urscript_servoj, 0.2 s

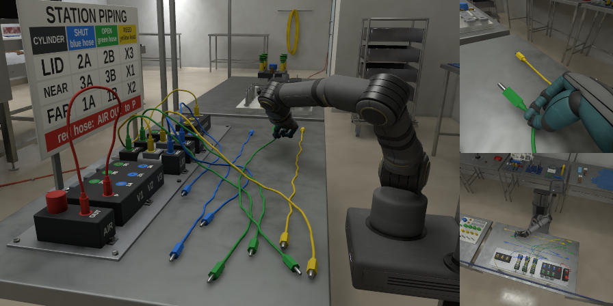R joints 112 -42 82 112 -3 62 138, 390 -198 14, 41 -47 -78, -85 -51 -14, 0, tips 11 38 95, 17 26 95, 5 36 63. Torso joints 349. Base. Camera 293 1011 357, 19 -93 -31, -98 -20 0
servoj([1.9497, -0.7294, 1.4300, 1.9585, -0.0476, 1.0906, 2.4025])
rq_move(255)
set_thumb([0.011, 0.038, 0.095])
set_index([0.017, 0.026, 0.095])
set_middle([0.005, 0.036, 0.063])
set_torso([0.349])
set_base([0.000, 0.000, 0.0000])

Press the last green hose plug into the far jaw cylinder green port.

servoj([1.9408, -0.7242, 1.4123, 1.9434, -0.0535, 1.1110, 2.3928])
rq_move(78)
set_thumb([0.015, -0.001, 0.101])
set_index([0.013, 0.098, 0.098])
